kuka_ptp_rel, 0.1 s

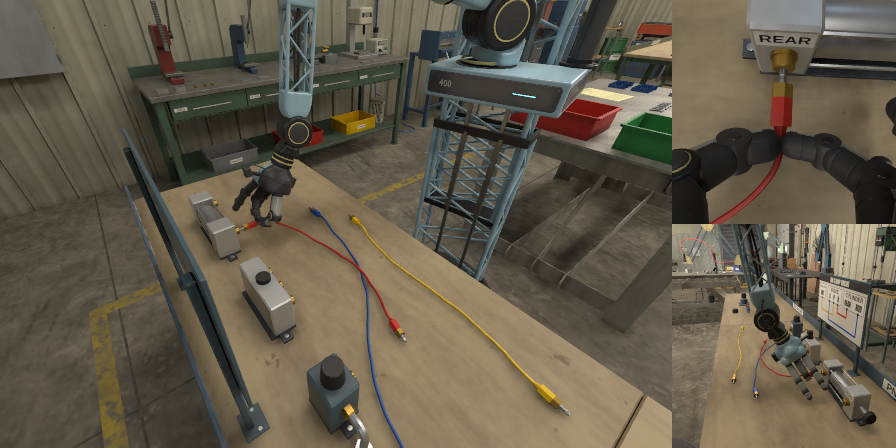R joints 40 60 10 112 -10 -21 75, 677 -323 907, 50 -11 -86, -22 -98 0, 0, tips 0 -14 159, 30 95 176, 0 7 162, -30 94 177. Torso joints 738. Base. Camera 1070 328 1439, -60 -53 -60, -66 75 -1

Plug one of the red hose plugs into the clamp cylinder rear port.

PTP_REL {A1 0.00, A2 0.06, A3 0.00, A4 -0.10, A5 0.00, A6 0.05, A7 -0.01}
GRIP(0.1)
